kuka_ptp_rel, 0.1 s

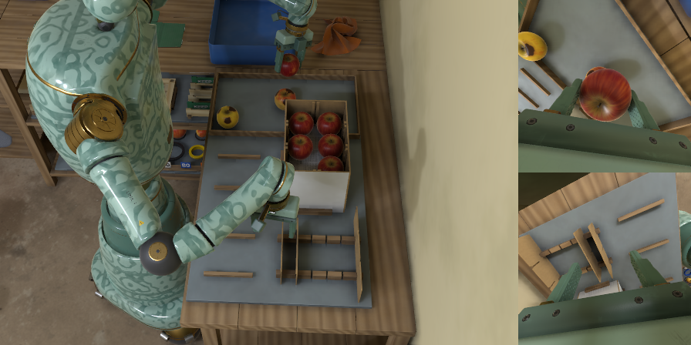R joints 56 53 -46 105 121 -135 10, 453 -320 206, -1 0 -100, -99 16 1, 78. L joints 74 55 -79 83 126 -102 1, 475 332 143, -16 -22 -96, 81 53 -26, 69. Torso joints 378. Base. Camera 483 -1120 1454, -5 61 -79, 100 5 -2

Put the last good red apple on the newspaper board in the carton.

L: PTP_REL {A1 2.20, A2 -1.34, A3 -0.41, A4 1.55, A5 1.17, A6 -1.18, A7 4.57}
L: GRIP(67.2)
